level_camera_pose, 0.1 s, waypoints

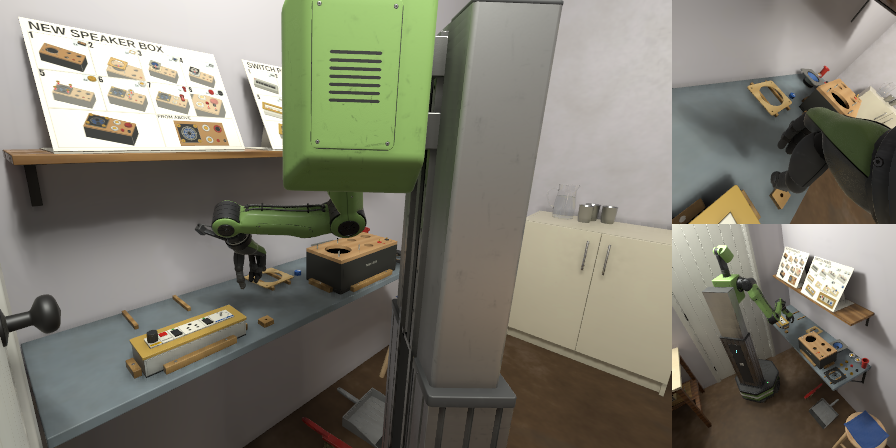R -233 399 887, -2 100 -4, 35 4 94, 36, tips 15 21 124, 23 72 125, 6 72 125, -10 40 66. Base. Camera 1271, 1 25 97, 100 -3 0
R442600472498600496535504594036t500500500i500500500m500500500r500500500 B500500500

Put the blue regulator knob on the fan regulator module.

R442600472498600496535505594036 B500500414
